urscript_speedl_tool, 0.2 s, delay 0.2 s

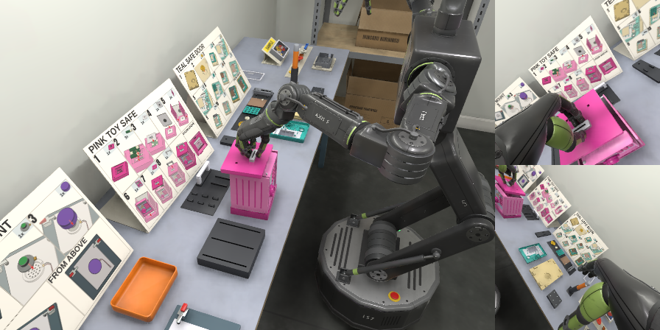R 385 496 1470, -1 100 0, -100 -1 -7, 96, tips 15 -12 123, 21 106 124, 4 106 125, -13 107 122, -28 104 102. L 11 674 864, 0 100 0, 97 0 -25, 10, tips 15 -33 124, 24 -58 126, 6 -58 126, -10 -41 59, -21 -41 53. Base. Camera 880, 0 64 77, 100 1 0

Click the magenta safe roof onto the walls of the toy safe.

speedl(in_tool([0.000, 0.000, 0.000, 0.00, 0.00, 0.00]), a=5) # right
rq_move(0) # right
set_thumb([0.000, 0.000, 0.000]) # right
set_index([0.000, 0.000, 0.000]) # right
set_middle([0.000, 0.000, 0.000]) # right
set_ring([0.000, 0.000, 0.000]) # right
set_little([0.000, 0.000, 0.000]) # right
speedl(in_tool([0.027, 0.025, 0.022, -0.02, 0.20, -0.04]), a=5) # left
rq_move(255) # left
set_thumb([0.000, 0.000, 0.000]) # left
set_index([0.000, 0.000, 0.000]) # left
set_middle([0.000, 0.000, 0.000]) # left
set_ring([0.000, 0.000, 0.000]) # left
set_little([0.000, 0.000, 0.000]) # left
set_base([0.000, 0.000, 0.00])
